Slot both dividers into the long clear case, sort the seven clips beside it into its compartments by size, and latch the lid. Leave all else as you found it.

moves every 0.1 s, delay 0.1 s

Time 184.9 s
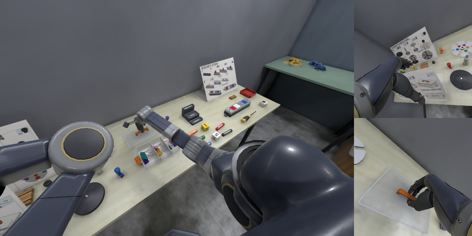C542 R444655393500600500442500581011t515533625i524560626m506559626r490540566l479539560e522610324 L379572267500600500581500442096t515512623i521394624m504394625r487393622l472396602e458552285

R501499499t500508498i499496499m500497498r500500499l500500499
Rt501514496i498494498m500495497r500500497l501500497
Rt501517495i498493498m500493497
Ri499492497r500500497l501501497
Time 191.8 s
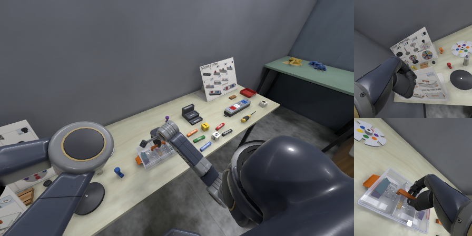C542 R475646358501600501445500583009t515534625i524558626m506558626r490543556l478541551e545631295 L379572267500600500581500442000t522455582i517448626m506456575r490460567l477462563e458552285

Rt500499500i500501500m500501500 L510510508500498500500t499501499
Rt500498500i500502500m500502500 L517519516500496499500
R501497499t500497500i500503500m500503500 L523526523501494498500
R501490499t500496500i500504500m500504500 L527530527501494498500i500501500e543536489
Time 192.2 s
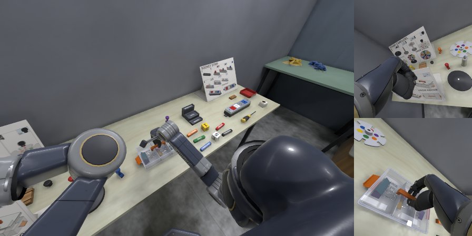C542 R475646358501600501445500584013t515532625i524560626m506560626r490543556l478541551e545631295 L385579273501600500584499446000t521456580i517451625m506456574r490460566l478461560e469562284

R502483500500500501500t500495500i500506500m500506500r500498504l500500503e503495512 L529532528500494499500e544536483
R510483504501500503500l500499503 L529533528500494499500e541536478
R521488509500500505500t500503500i500498500m500498500r500498507l501498506 L529533527501493498500e537534475
R533498515500501508500r500500504l500499504 L529532527501493498500e531531474
